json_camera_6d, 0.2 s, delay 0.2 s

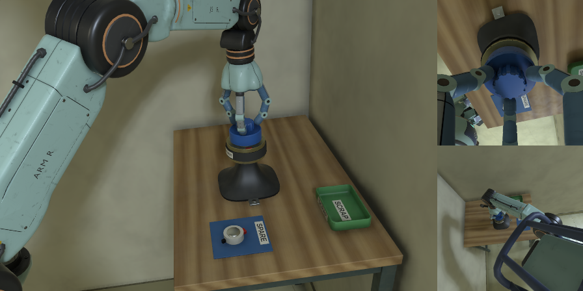R 61 -54 913, 9 85 51, 75 28 -60, 46, tips 0 -31 147, 26 15 146, -27 15 147. Base. Camera 584, -8 -86 -50
{"arm": {"position": [0.061, -0.054, 0.913], "rotation": [0.656, -0.441, 0.613, 0.749, 0.280, -0.600], "gripper": 0.046, "thumb": [0.000, -0.031, 0.147], "index": [0.026, 0.015, 0.146], "middle": [-0.027, 0.015, 0.147]}, "base": [0.000, 0.000, 0.000]}

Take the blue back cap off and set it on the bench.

{"arm": {"position": [0.061, -0.054, 0.913], "rotation": [0.671, -0.437, 0.599, 0.736, 0.289, -0.612], "gripper": 0.037, "thumb": [0.000, -0.026, 0.147], "index": [0.023, 0.013, 0.147], "middle": [-0.022, 0.012, 0.147]}, "base": [0.000, 0.000, 0.000]}
